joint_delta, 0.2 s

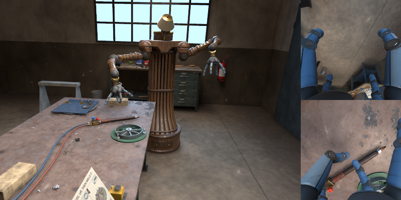R joints 60 89 -102 72 101 -80 -17, 727 -531 908, -6 13 -99, 89 46 0, 16, tips 0 -17 179, 146 0 158, 0 18 178, -146 0 157. L joints 95 116 -84 127 101 -64 -3, 549 477 1164, 32 4 -95, -75 62 -23, 195, tips 0 110 179, 110 0 179, 0 -110 179, -110 0 179. Torso joints 318. Base. Camera 2720 -390 1571, -95 8 -31, 8 100 3

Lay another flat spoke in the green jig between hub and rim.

R497500499499499499502499t500501499i500500500m500500500r500500500 L498498496496500500496500 B487475504
